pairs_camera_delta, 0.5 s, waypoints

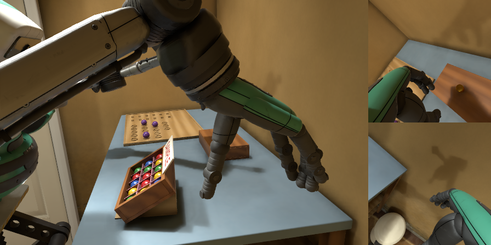R 85 72 318, 5 96 28, 97 -11 21, 96, tips 15 -12 123, 21 106 124, 4 106 125, -13 107 122, -28 104 102. L 75 -64 924, 6 96 27, -33 27 -90, 38, tips 15 -20 124, 24 -73 125, 6 -73 125, -10 -40 66, -22 -39 60. Base. Camera 377, -5 -96 -28

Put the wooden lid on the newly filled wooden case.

done
